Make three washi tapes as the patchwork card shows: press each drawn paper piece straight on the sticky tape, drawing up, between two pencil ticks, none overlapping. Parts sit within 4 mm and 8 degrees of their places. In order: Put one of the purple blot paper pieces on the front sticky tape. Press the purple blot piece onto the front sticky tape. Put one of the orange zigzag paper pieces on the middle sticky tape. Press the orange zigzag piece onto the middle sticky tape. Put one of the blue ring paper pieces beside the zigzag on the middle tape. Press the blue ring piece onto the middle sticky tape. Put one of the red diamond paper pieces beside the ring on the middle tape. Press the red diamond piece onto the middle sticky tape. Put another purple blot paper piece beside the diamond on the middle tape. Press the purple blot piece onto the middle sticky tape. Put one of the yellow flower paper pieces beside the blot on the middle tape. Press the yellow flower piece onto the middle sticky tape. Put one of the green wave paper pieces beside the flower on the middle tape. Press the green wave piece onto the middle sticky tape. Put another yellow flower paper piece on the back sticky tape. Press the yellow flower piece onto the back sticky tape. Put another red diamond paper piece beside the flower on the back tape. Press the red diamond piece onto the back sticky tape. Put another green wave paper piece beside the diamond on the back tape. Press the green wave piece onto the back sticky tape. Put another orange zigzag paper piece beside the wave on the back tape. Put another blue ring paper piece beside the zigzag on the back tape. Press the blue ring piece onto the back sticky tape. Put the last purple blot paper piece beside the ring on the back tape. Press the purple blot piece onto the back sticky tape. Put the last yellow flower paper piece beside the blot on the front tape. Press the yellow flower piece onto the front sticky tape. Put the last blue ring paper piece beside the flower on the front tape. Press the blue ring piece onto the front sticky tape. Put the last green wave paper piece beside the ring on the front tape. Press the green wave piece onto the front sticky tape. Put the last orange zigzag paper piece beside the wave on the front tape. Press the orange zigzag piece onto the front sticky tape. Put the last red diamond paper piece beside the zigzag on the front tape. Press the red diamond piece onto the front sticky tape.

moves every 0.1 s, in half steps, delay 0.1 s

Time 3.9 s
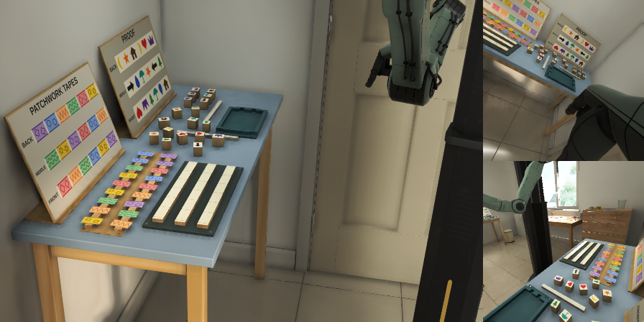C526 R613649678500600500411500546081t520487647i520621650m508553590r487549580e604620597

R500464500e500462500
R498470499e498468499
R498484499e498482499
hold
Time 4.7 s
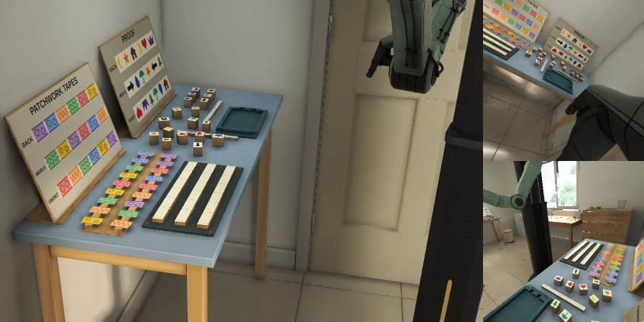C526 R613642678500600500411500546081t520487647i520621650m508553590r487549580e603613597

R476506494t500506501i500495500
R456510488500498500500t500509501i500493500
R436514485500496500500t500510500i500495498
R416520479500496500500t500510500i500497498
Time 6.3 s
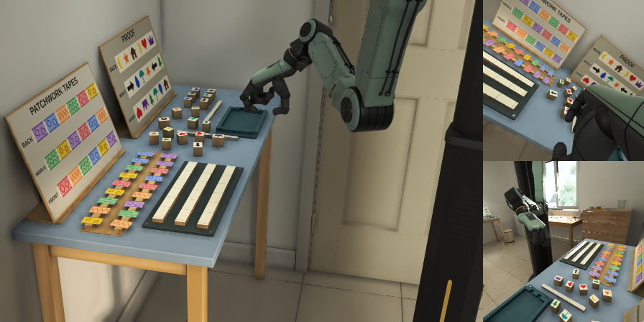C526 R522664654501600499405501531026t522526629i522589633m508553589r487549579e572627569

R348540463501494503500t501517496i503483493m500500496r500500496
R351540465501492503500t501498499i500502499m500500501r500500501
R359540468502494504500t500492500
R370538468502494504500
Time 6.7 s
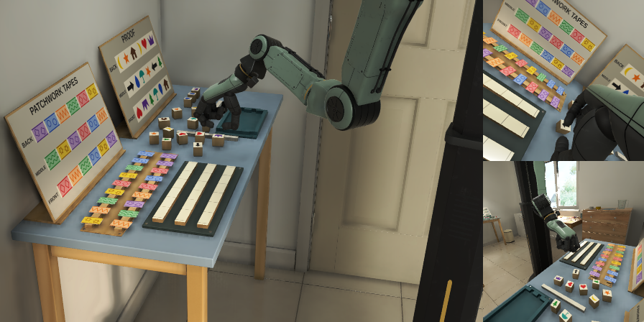C526 R485674645501600500403501525016t522532628i523581628m508552587r486548578e564626570

R383534471501494503500
R398532477501496503500
R417530481501496503500
R436526485
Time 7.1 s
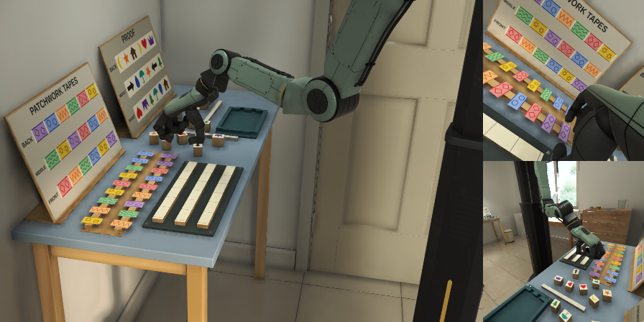C526 R461682638500600500402500522026t522525629i522588630m508553589r486549579e553622575

R458522492501498503500
R476516496
R491506499501500503500
hold
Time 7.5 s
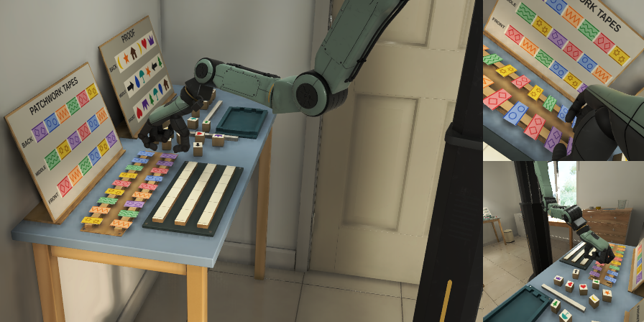C526 R453686636500600500402500520027t522525629i522588630m508553589r486549579e547620577

hold
hold
hold
R498516503
R497532505
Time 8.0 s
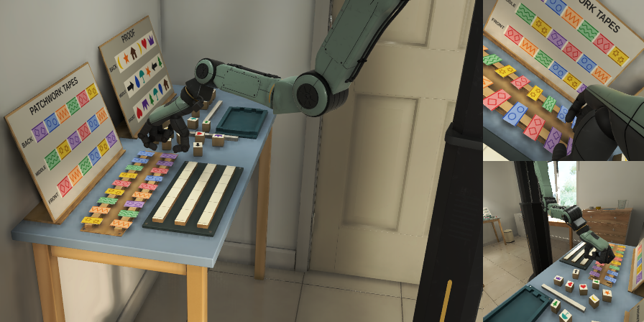C526 R453686636499600500402499520027t522525629i522588630m508553589r486549579e547620577

R497538505
R498534503
R500526500
R501518498
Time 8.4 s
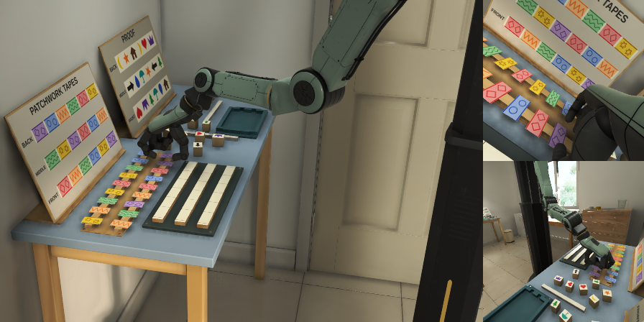C526 R452694637499600500402499520027t522524629i522588630m508553589r486549579e545619579

R498510499
R497504501
hold
hold
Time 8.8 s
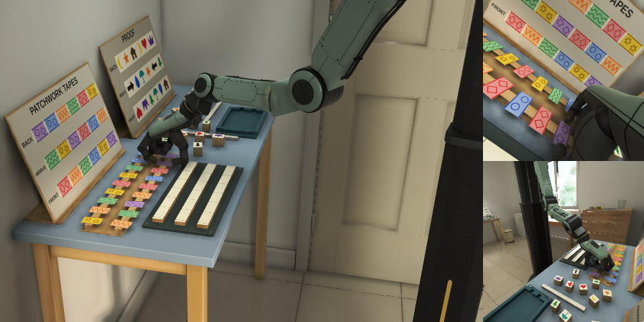C526 R452697637499600500402499520027t522524629i522588630m508553589r486549579e544619579

R500500500
hold
Rt500502500i500499500
Rt500505500i500495500
hold
Rt500504500i500495500
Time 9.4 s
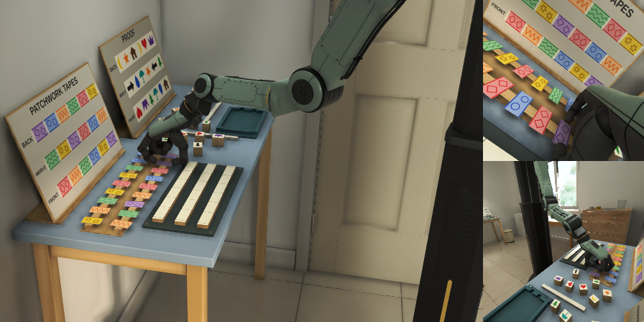C526 R452697637499600500402499520024t522526629i522586630m508553589r486549579e544619580

Rt500499500i500499500
Rt500499500m500500498r500500498
Rm500500496r500500497
R500500500t501502500i500499500r500500496
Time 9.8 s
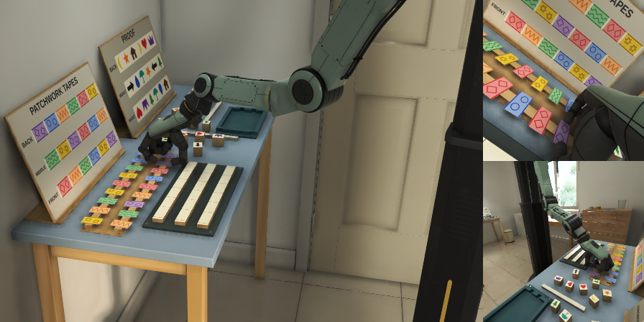C526 R452697637499600500402499520022t522527629i523584630m508553588r486549578e544619580

R500498500m500500497
R500496500
R501492498500504500500i500498499r500501499
R512482496499514502500t500502499m500500499
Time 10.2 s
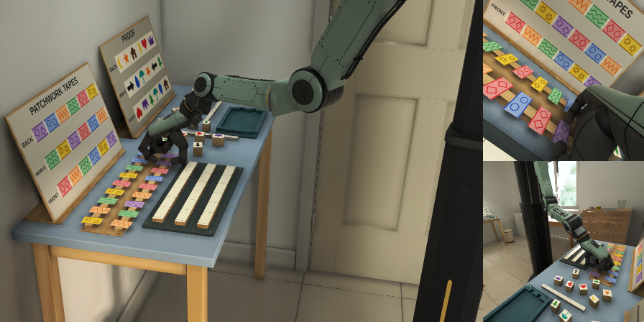C526 R452696637499600500402499521021t522528629i523584630m508553584r487549575e544619579

R527472491498526503500
R545474486497540505500
R554482483496550507500
R557488482496556507500
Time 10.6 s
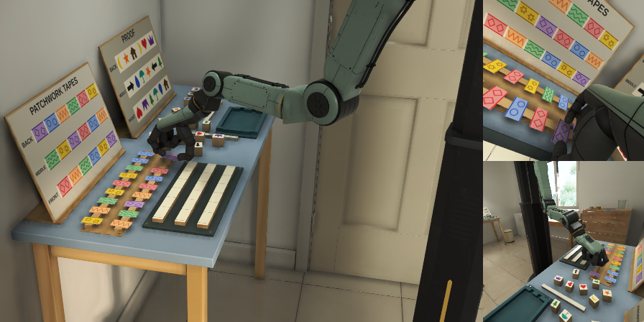C526 R459691635496600499410497543021t523528629i523584630m508553584r486550574e552623572

R554492483496556507500
R554496483496554507500
R554498483496552507500
R555500481496554507500
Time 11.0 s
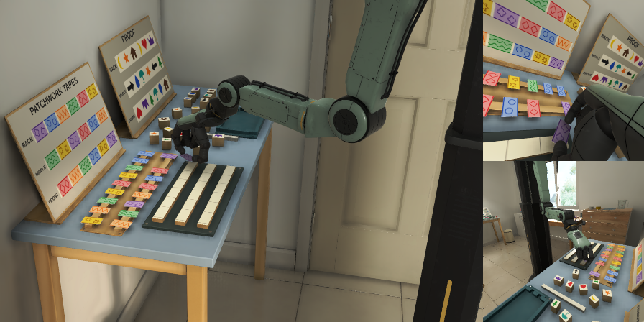C526 R469689632490599498432495573021t523528629i523584630m508553584r486550574e565628559

R557500482497554505500
R554502483497554505500
R554504483496554507500
R555506481494556506500
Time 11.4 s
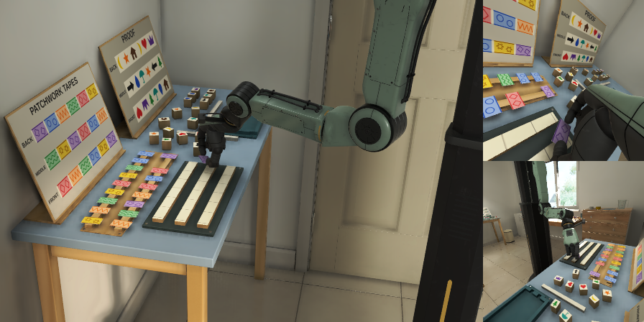C526 R481689628484599500466495594021t522529629i523584630m508553584r486550574e574629551

R561508480494558506500
R557510482496554507500
R543514485497544505500
R525512490497528501500
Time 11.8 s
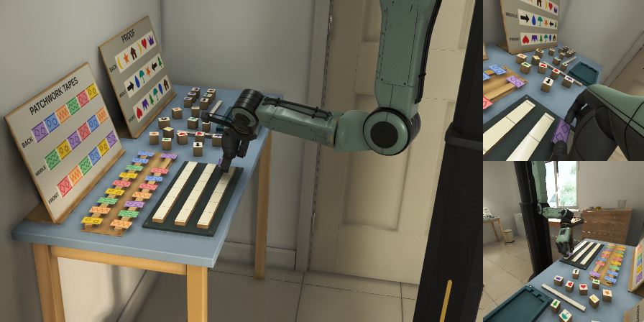C526 R494690624479598504508498600021t522529629i523584630m508553584r486550574e581629547

R512508496498512499500
hold
hold
hold
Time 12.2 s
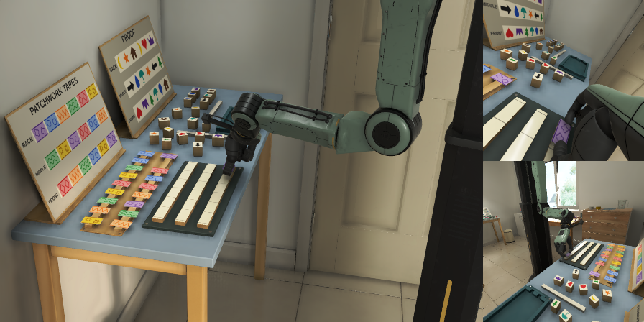C526 R497692623479598505521499598021t522529629i523584630m508553584r486550574e582629547

R499506497
R499512497498500499500
R499512497
R500508500
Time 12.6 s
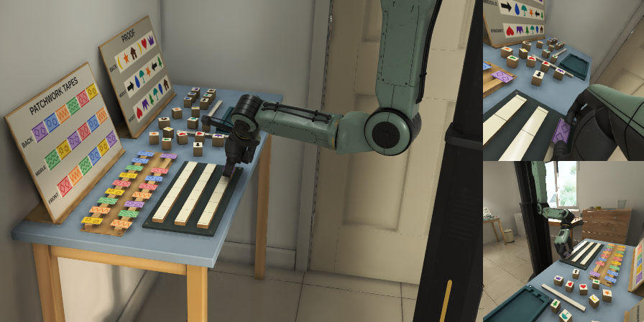C526 R497693623479598505521500598021t522529629i523584630m508553584r486550574e581629547

R500504500
hold
hold
Rt500501500i500498500
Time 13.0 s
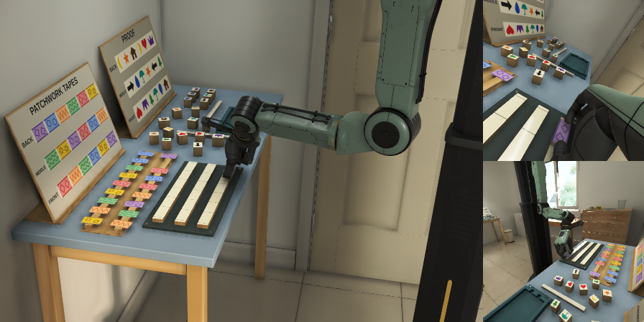C526 R497694623479598505521500598020t522529628i523584630m508553584r486550574e581629547

Ri500499500
Rt500499500i500501500
hold
Rt500498500i500502500
Rt500498500
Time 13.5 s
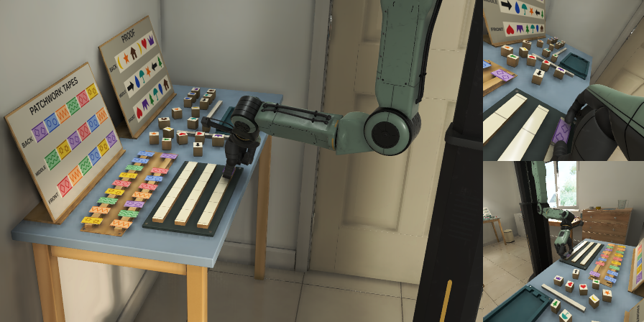C526 R497694623479598505521500598021t522528628i523584630m508553584r486550574e581629547

Rt500497500i500503500
hold
R500498500501502498500i499503500
R499492502502502494500
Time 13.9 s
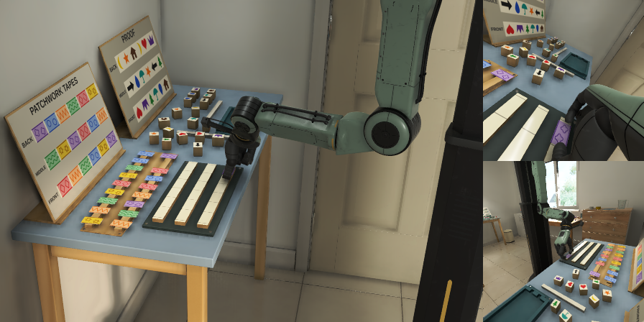C526 R497694623479598505521500598026t522525628i523587630m508553584r486550574e581629547

R497486501502500489500m500500502r500500502
R498490499501500491500i500499500m500500504r500499503
Ri500499500m500500504r500499504
Rm500500503r500499503
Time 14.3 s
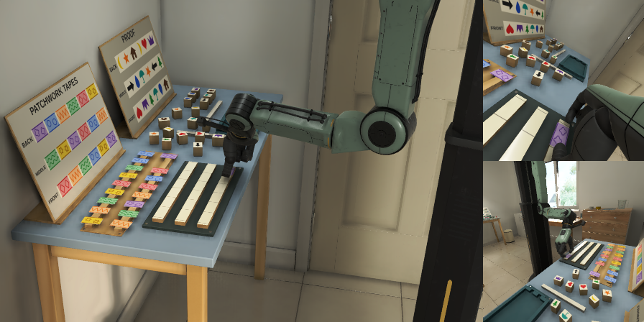C526 R497693623485599506521497598027t522525628i522588630m508553586r487549576e579629548

Rm500500502
R500500507501500498500r500500501
R501500532503500492500m500500501
R503500554503500485500
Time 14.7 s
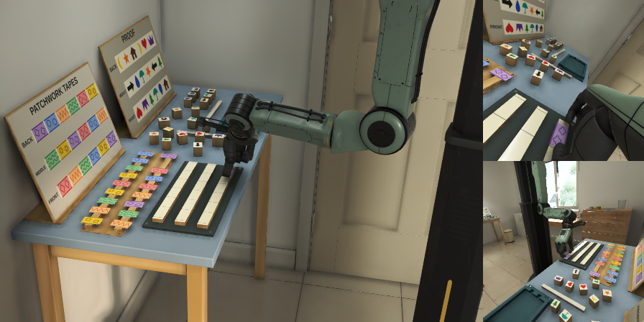C526 R498693623486599506521497598026t522525628i522588630m508553589r487548579e579629548

R503502543
R502506516501502496500
R501510498
R499512497
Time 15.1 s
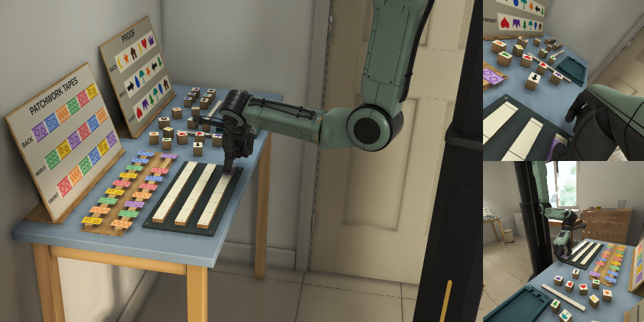C526 R498693631493599507522495597026t522525628i522588630m508553589r487548579e573629552

hold
hold
Rt500499501
hold
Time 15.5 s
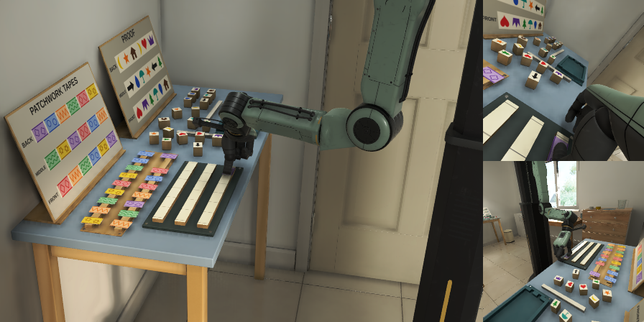C526 R498694631493599507522495597026t522525628i522588630m508553589r487548579e573629552

R499504497503498499500t500499502
R492494490503494499500
R483484479501488498500
R466478461501478498500
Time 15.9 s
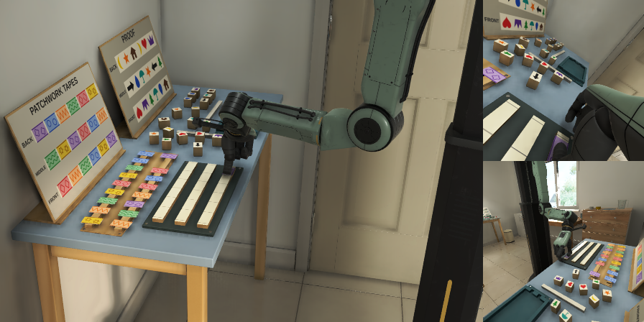C526 R498694631493599508521494598026t522525628i522588630m508553589r487548579e573629551

R452480442499466497500t500500499
R438484426499456497500
R426488416499450497500
R416492405499444497500
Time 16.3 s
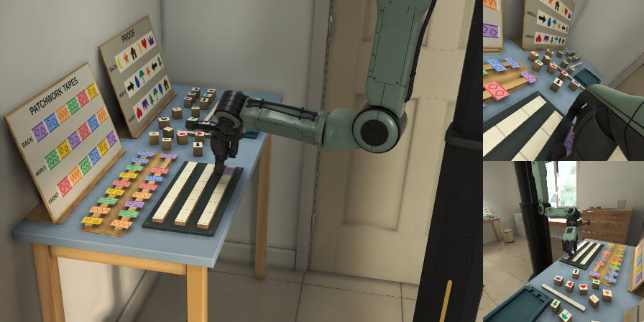C526 R487689618493600507496493600027t522524629i522588630m508553589r487548579e576629550

R409494398498440496500
R405498393498436496500
R403502389498434496500
R405504390498434496500
